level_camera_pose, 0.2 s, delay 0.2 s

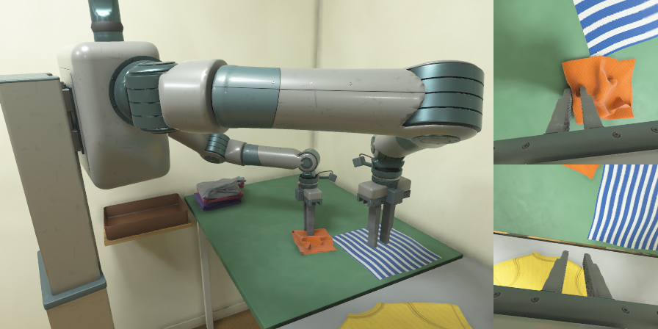R 330 482 756, 0 100 0, 92 0 40, 30. L 204 620 1044, 2 100 -9, 19 -9 -98, 18. Base. Camera 1414, -1 33 94, 100 3 0
R583621439500600500592500540030 L551655511502600491519491402018 B500500500

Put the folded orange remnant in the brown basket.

L551655510502599488519488403012
